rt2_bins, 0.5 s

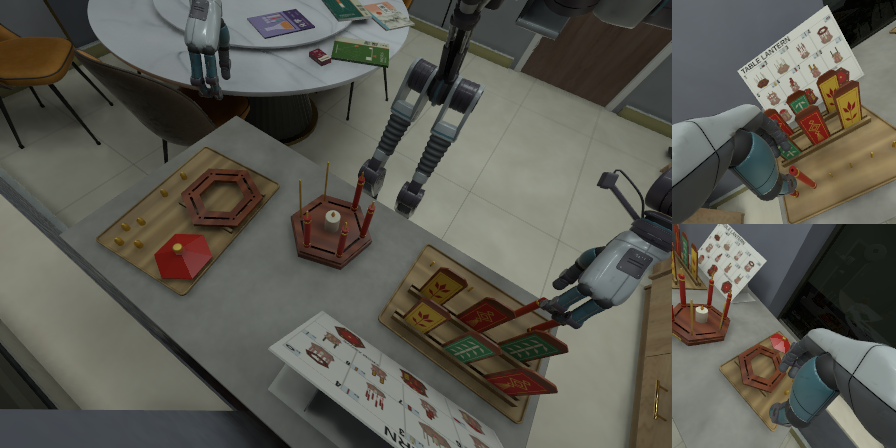R 564 -361 252, 0 0 -100, 91 42 0, 56, tips 21 20 153, 33 96 154, 9 96 154. L 534 502 174, 0 -1 -100, -100 -1 0, 40, tips 21 -27 153, 34 -88 154, 9 -88 154. Base. Camera 970 216 704, -48 -24 -85, -57 81 9

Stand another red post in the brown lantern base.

0 128 128 128 128 128 128 136 128 128 128 128 128 128 128 128 128 126 129 121 128 128 128 170 128 126 128 128 129 128 128 130 128 128 128 128
